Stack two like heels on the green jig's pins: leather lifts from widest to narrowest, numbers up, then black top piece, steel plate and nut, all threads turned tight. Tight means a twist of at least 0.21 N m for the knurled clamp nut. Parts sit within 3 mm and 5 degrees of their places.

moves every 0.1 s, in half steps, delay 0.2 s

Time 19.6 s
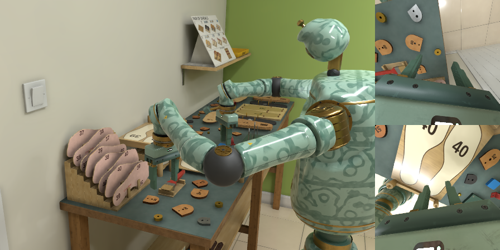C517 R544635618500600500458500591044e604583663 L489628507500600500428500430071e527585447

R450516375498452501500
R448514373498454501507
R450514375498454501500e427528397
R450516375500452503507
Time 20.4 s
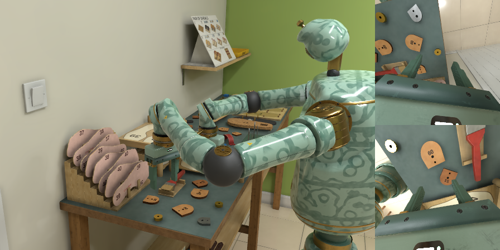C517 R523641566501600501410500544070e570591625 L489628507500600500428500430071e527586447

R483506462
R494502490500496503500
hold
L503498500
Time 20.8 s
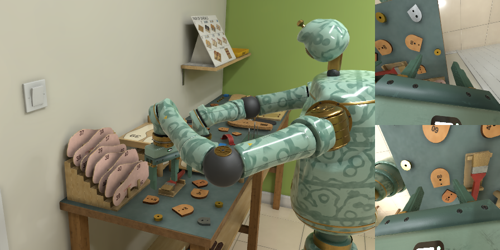C517 R518643553501600500404501529070e565592608 L489628507500600500428500430071e527586447

hold
R500500500
hold
hold
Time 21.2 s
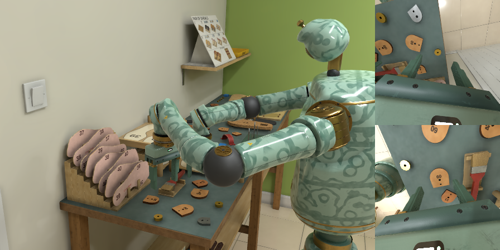C517 R518643553500600500404500528070e565593608 L489628507500600500428500430071e527586447

L502498499
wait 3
R498510501
R498524501
R497544503
R498554504
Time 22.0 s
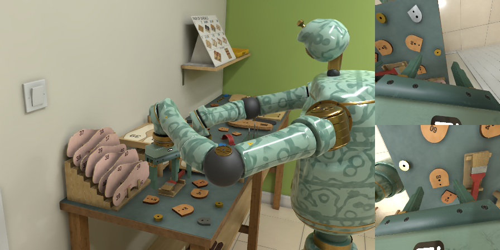C517 R517645553500600500404500529070e565593608 L489628507500600500428500430071e527585446

R498556504
R498548501
R500536500
R502524499500500500500
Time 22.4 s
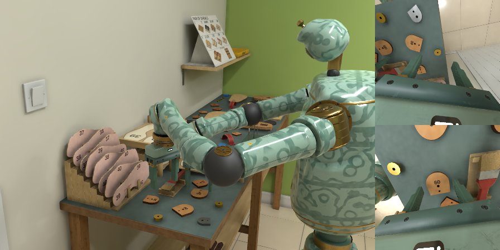C517 R517655554500600500404500529070e567599607 L489628507500600500428500430071e527585446

R501510502
hold
hold
hold
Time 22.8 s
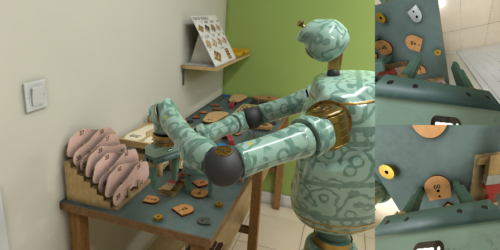C517 R517660554500600500404500528070e568602605 L489628507500600500428500430071e527585446

R500500500500500500460
R500502500500500500460
R502502499500500500460
R502502499500500500490 L501500502
R502502499500500500490 L506506508500502500500
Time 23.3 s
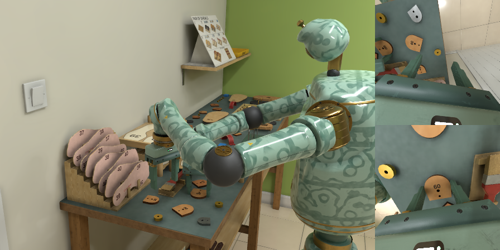C517 R516660554500600500404500528059e568602605 L489628507500600500428500430071e527585446

R502500499500500500490 L514514520500504500500
R502496499 L527526538499506498500
R501488502 L538536552499508498500
R501470504 L544544562500510500500
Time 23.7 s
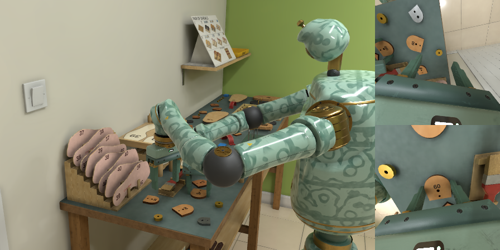C517 R516660554500600500404500528059e568602605 L491629509500600500428500431071e527586447

R505456509500504500500 L547546565500510500500
R513446528500510500500 L542540556500510500500
R523444552500520500500 L532532544500508500500
R531446581500530500500 L518516524
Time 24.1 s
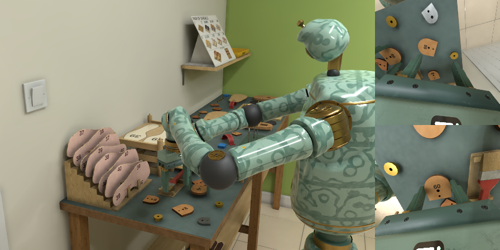C517 R517655555500600500404500529059e567599607 L499638521500600500423500436071e525592454

R541450601500538497500e531472605
R547454615500542497500
R549456618500544497500
R549458618500546497500
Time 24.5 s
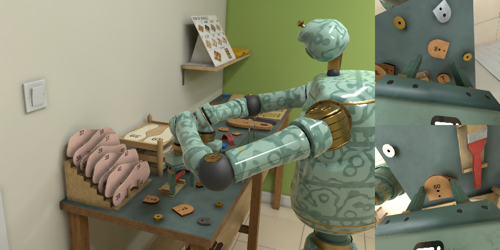C517 R523644570499600499412500547059e570594625 L503642527500600499421500439071e524595458

R551458619500546497500
R549458621502546499500
R549460621502546499500e581466578
R549466621500546497500e588472570
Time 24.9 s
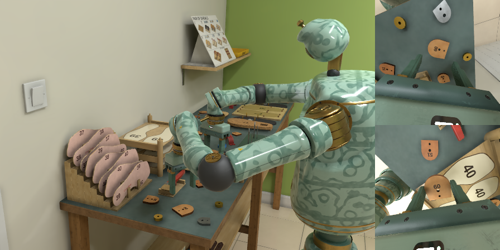C517 R533635594499600499431500573059e583586647 L503642527500600500421500439071e524595458

R550474622500546497500e591476562
R550484622502548499500e593482555
R552492624502548499500
R550496625502548499500
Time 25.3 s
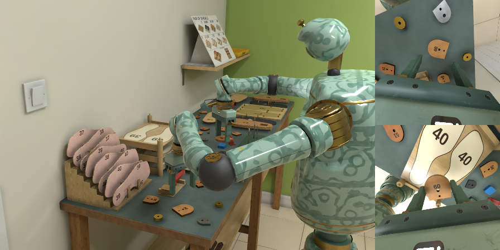C517 R543628618500600499458501591059e601579662 L503642527500600500421500439071e525594458

R552498627502548499500
R552500624502548499500
R552500624502546499500
R549498621502546499500
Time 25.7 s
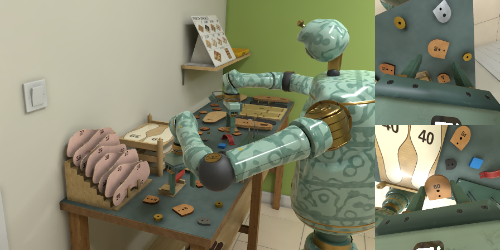C517 R553627644500600499491501600059e620577670 L503642527500600500421500439071e524595458

R547498615502544499500
R540500594502536499500
R531500571501528502500
R517500538 L500500500
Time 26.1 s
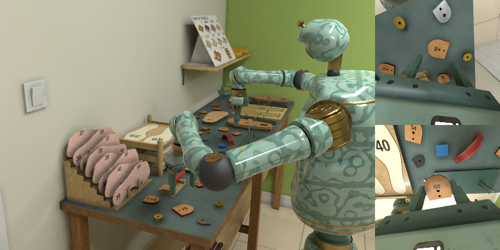C517 R563627669500600499524501597059e635576673 L503642527500600500421500439071e524595458

R506498513502506499500
hold
R499500498500500500500
hold
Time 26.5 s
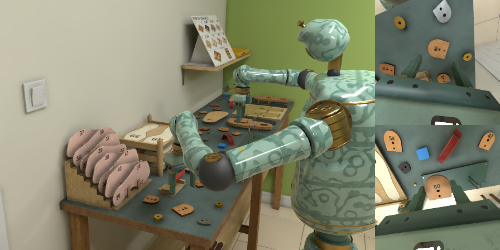C517 R567627679500600500537500593059e639575673 L503642527500600500421500439071e524595458

hold
R502498499
hold
hold
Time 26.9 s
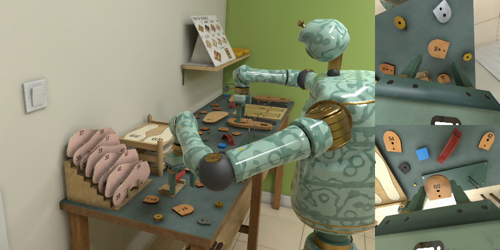C517 R567627679500600500537500593059e639576673 L503642527500600500421500439071e524595458

R500498497
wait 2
R502500499
hold
R506502498
R515506496502500496500
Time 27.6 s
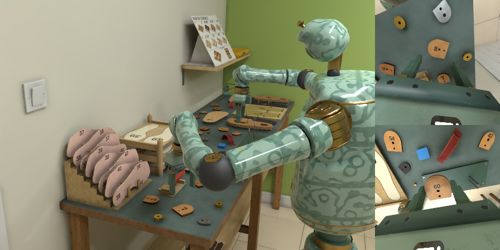C517 R567627678500600500537500593059e639575673 L503642527500600500421500439071e524595458

R525510489503500495500
R535514486504500492500
R537516485504500492500
R531516487502500493500
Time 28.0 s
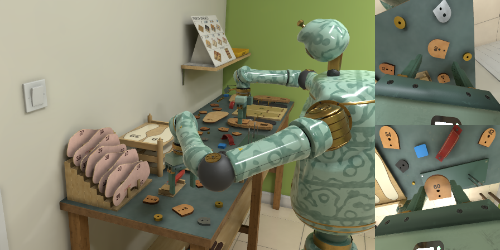C517 R570628677502600501537498593059e641576673 L503642527500600500421500439071e524595458

R522516492
R512516495500500497500
R503514497
R500514500
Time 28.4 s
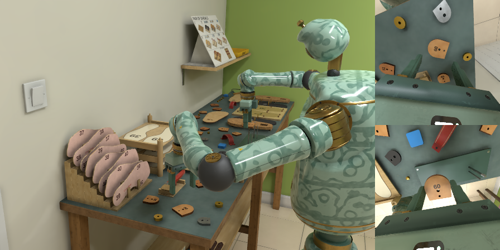C517 R576632675506600503536495593059e645576673 L503642527500600500421500439071e524595458

R500514500
R500514500
R502512499
hold
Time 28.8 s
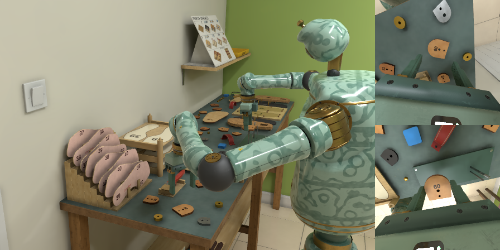C517 R576635675507600503536495593059e645577673 L503642527500600500421500439071e524595458

hold
hold
R499502498 L503508497
R496508498498502501500 L505520496
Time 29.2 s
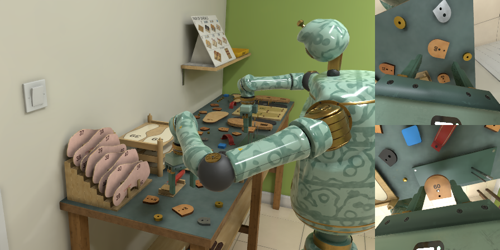C517 R576637675507600503536495593059e645577673 L503642527500600500421500439071e524595458

R496520498498502504500 L506536495
R499530498498500507500 L506548495
R502544499496500508500 L506554492501502502500
R503552500495500509500 L505552493
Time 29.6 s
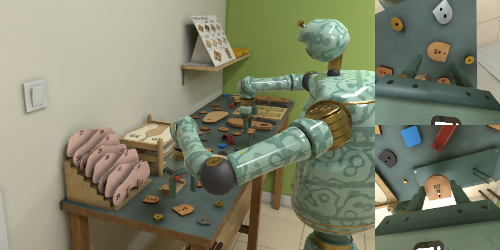C517 R576640675506600502537496593059e645578672 L504648526500600499421500439071e525597458

R503556500496500508500 L505542496
R503554500 L504532499
R502542499 L502522499
R502526499500500500513 L500516500500500500460
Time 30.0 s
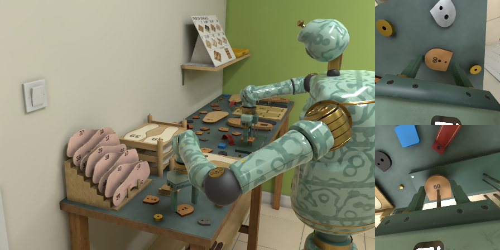C517 R576651675500600499537501593059e647580672 L505658525500600500420500439071e528603457

R502512499 L500508500500500500460
L502502499500500500460
L502502499500500500490
L502502499500500500490
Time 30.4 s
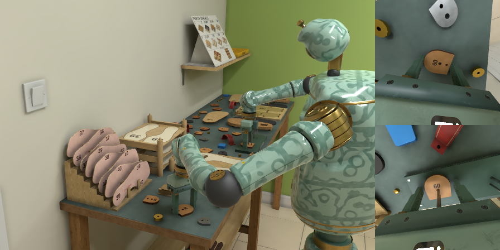C517 R576656675500600499537501593072e646581672 L505660525500600500420500439061e529605457

R500496500 L502502499500500500490
R500492500
R500474500 L502496499
R500454500 L502488499
R500428500 L502468499
R500414500 L502446499
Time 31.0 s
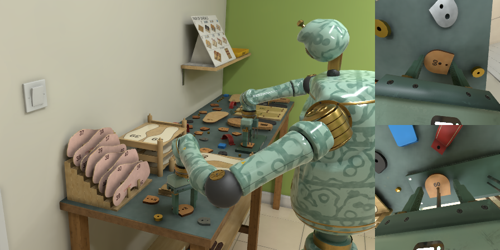C517 R576653675500600499537501593072e646581672 L505660525500600500420500440061e529605457

R497410497501492502500 L500422500
R491420492500482503500 L500410500
R477442485501464507500 L501412502
R465466477502444509500 L500426500
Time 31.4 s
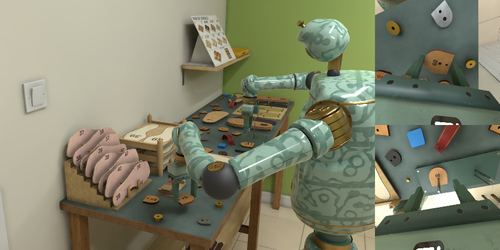C517 R576635674499600500534500594072e649577672 L505648525499600500420500439061e527599456

R455486468506426513500 L500456500
R448500463507414515500e476502502
R444508461510408518500
R444508461513408518500
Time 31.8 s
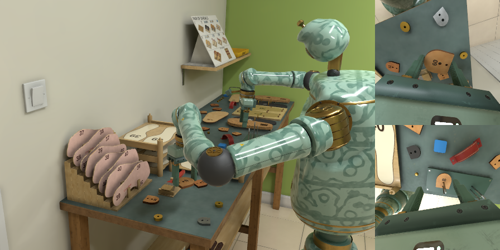C517 R568629669491600500491499600072e646577672 L505635525500600500420500439061e524590456

R444508461517410517500
R444508461518410519500 L502498499
R444508461520408517500
R447508461524408516500
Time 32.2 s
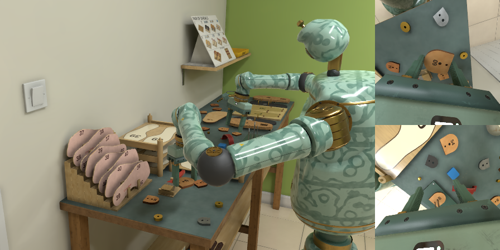C517 R556631661479598501433485573072e640578673 L505635525500600500420500439061e524590456

R444506461528408518500
R444506461531408518500
R444506461534408519500
R444506461540406519500
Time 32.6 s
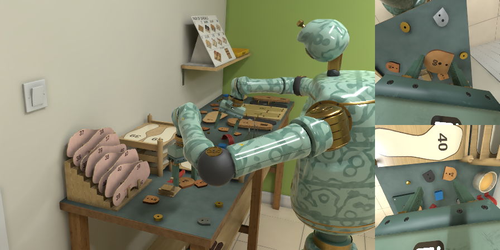C517 R544633653468595501406468513072e633583672 L505635525500600500420500439061e524590456

R445506463542406519500
R445506463545408520500
R445506463548414520500
R445506460548418520500e466516487
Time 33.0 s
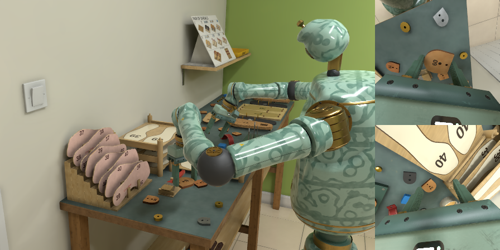C517 R532634645455589501426464443072e626588670 L505635525500600500420500439061e524590456

R447506461547426518500
R449504464545434520500
R458504472537448516500
R469502479529464512500
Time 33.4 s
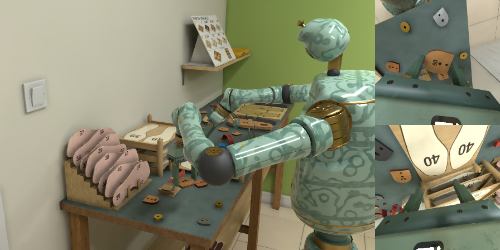C517 R522635638445583501468480407072e619592667 L505635525500600500420500439061e524590456

R483500489516480507500
hold
hold
hold
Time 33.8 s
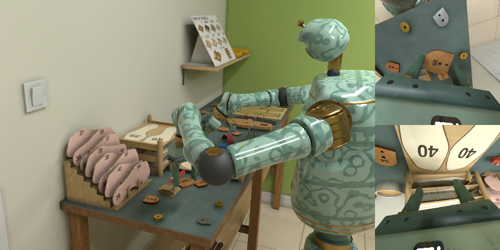C517 R515636633437578502498500400072e614594665 L505635525500600500420500439061e524590456

hold
hold
hold
R503500500
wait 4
B501497500
B501492500
B501487500
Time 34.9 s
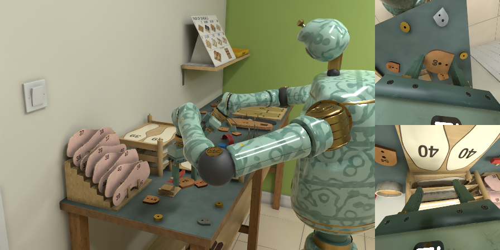C517 R515636634437578502497500400072e615594665 L505635525500600500420500439061e524590456

B501482500
B502478500
B503474500
B503471500
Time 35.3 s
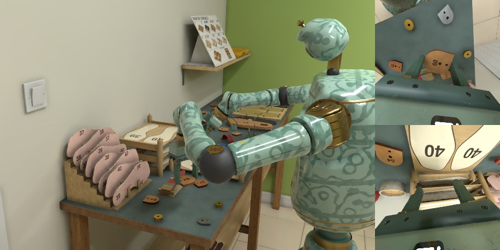C517 R517636638437578502497500400072e616594670 L506635530500600500420500439061e525590461

B503466500
B504462499
B505458499
B505455500
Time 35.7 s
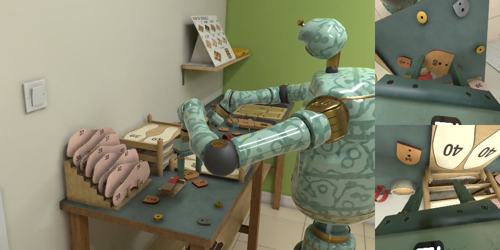C517 R520636650437578502497500400072e619594682 L509635541500600500420500439061e529590472

B505452500
B505448500
B505445500
B505442500
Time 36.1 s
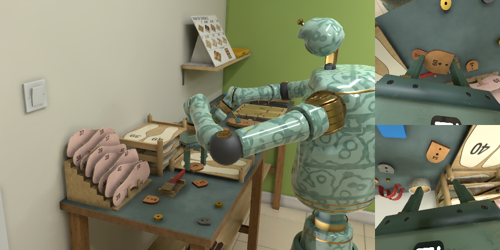C517 R525636668437578502497500400072e624594700 L514635559500600500420500440061e533590490

B506440499
B506438499
B507436500
B507434500
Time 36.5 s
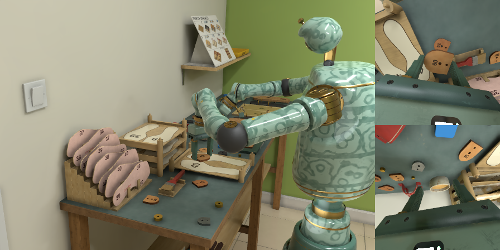C517 R531636691437578502497500400072e631594723 L521635582500600500420500440061e540590513

B507432500
B507430499
B507429499
B507429499
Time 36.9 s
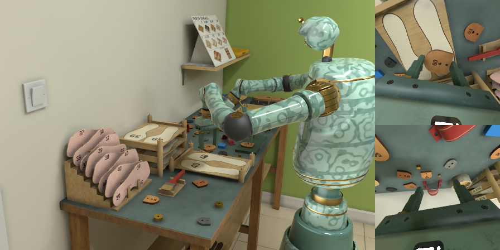C517 R539636717437578502497500400072e638594749 L528635609500600500420500440061e547590540

B507429500
B507428500
B507428500
B507429499
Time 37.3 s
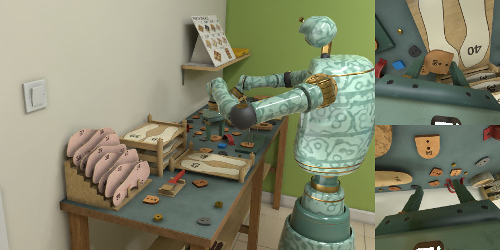C517 R547636746437578502497500400072e646594778 L536635638500600500420500440061e555590569

B507430499
B507430500
B507431500
B507433500
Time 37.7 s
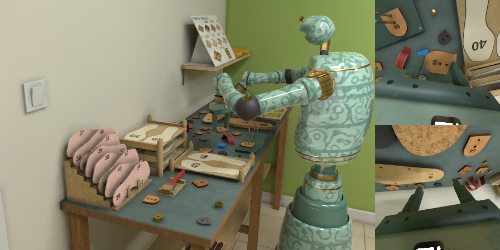C517 R555636775437578502497500400072e655594806 L544635667500600500420500440061e563590597

B507434499
B506436500
B506439500
B506442500
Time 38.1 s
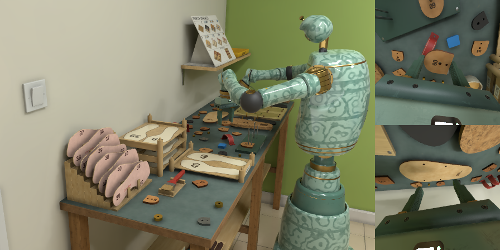C517 R563636802437578502497500400072e662594834 L552635694500600500420500440061e570590625

B506444499
B505447499
B505450500
B505453500
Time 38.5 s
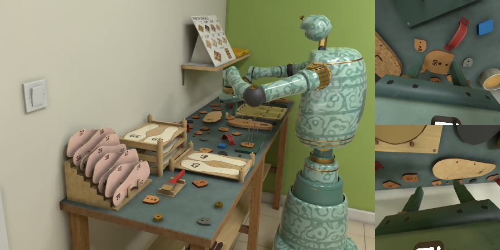C517 R569636823437578502497500400072e669594857 L558635715500600500420500440061e577590649

B504457500
B504461500
B504464500
B503468500
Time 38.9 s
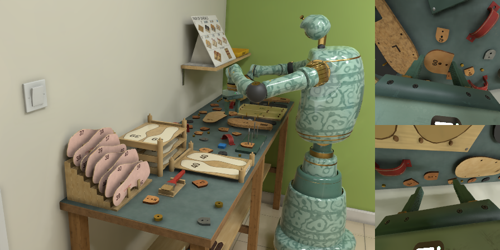C517 R575636846437578502497500400072e675594876 L564635737500600500420500440061e583590668

B502473499
B502477499
B502481500
B502485500
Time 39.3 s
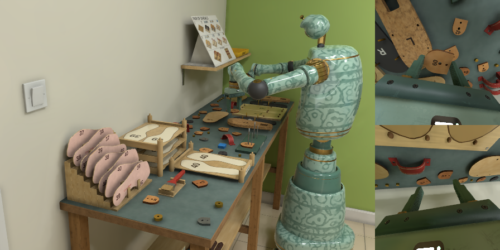C517 R579636859437578502497500400072e679594889 L568635750500600500420500440061e586590681

B501490500
B501494500
hold
hold
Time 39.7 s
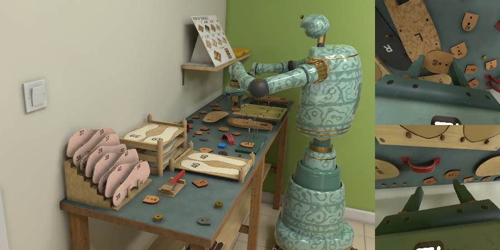C517 R581636865437578502496500400072e681594896 L570635757500600500420500440061e588590687

hold
hold
hold
R488504505
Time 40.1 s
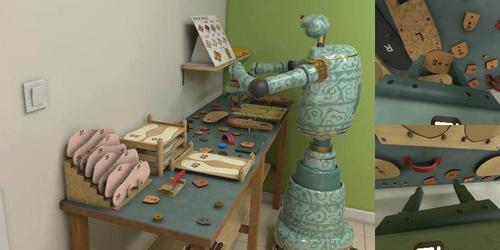C517 R581636865437578502496500400072e681594896 L570635757500600500420500440061e588590688

R471508512
R444516521
R424522527
R408526533
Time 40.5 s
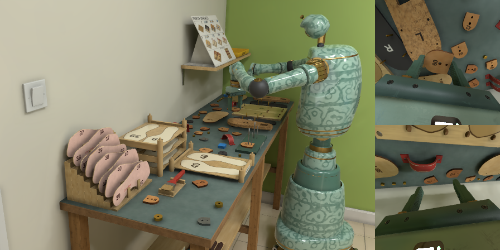C517 R577637867437578502497500400072e679595895 L570635757500600500420500440061e588590688

R403528537
R415524532501498502500
R437518524
R465506514
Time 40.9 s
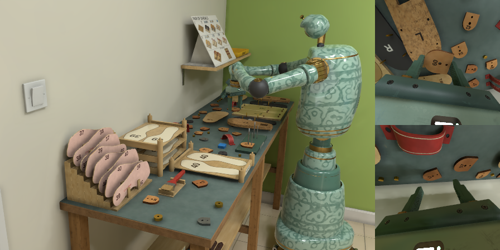C517 R558643874438578502497500400072e665597888 L570635757500600500420500440061e588590688

hold
hold
hold
R497510503
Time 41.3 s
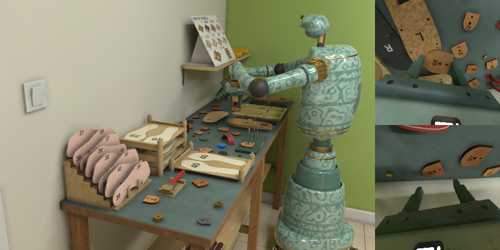C517 R552645876437578501498500400072e658598883 L570635757500600500420500440061e588590688

R494522505500502500500
R491536508
R489542509
R490542506
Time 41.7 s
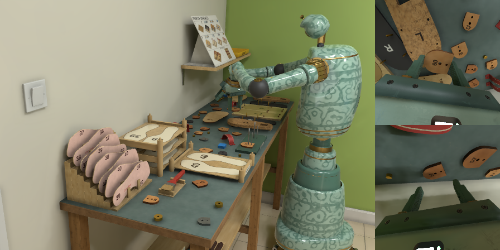C517 R551648877437578502497500400072e658599882 L570635757500600500420500440061e588590688

R490538503
R491528502
R496518501500502500460
R497508500500502500460
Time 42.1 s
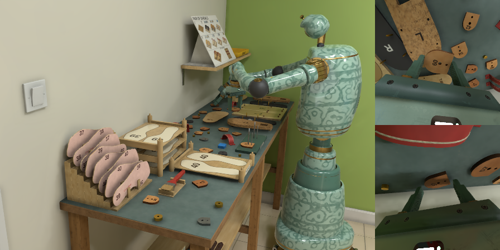C517 R548657878437578502497500400072e655602877 L570635757500600500420500440061e588590688

R500504500500500500460
R500502500500500500490
R500502500500500500490
R503498500500500500490
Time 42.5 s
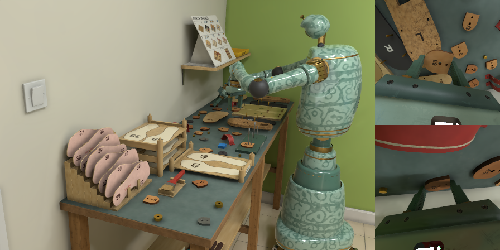C517 R548658878437578502496500400057e653603876 L570635757500600500420500440061e588590688

R506488500
R513470500
R519452497
R536440493
